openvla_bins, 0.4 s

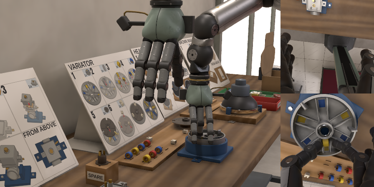R 172 117 1310, -1 99 15, 2 15 -99, 17, tips 0 -18 144, 23 82 143, 0 17 147, -23 82 143. L 47 -15 835, 0 98 21, 42 -19 89, 126, tips 0 76 145, 23 -74 147, 0 -74 147, -23 -74 147. Base. Camera 1309, 0 -98 -21

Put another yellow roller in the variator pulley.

104 110 119 128 146 131 40 128 130 128 128 138 122 128 129 128 128 138 122 128 128 128 128 128 128 255 128 128 128 128 128 128 128 128 128 128 128 128 128 128 128
